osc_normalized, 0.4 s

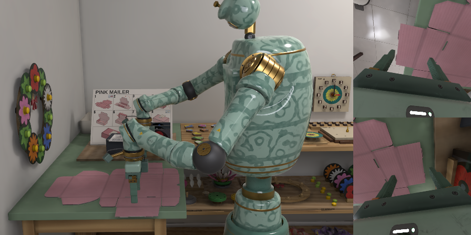R 455 -220 66, -1 4 -100, 2 -100 -4, 86. L 452 215 65, -1 -3 -100, 1 -100 3, 86. Base. Camera 315 1429 600, 0 -97 -22, -100 0 -1

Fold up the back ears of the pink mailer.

[-0.001, -0.003, -0.073, 0.006, -0.012, 0.014, -0.56, -0.002, 0.002, -0.072, 0.000, 0.000, 0.000, -0.56, 0.000, 0.000, 0.000]
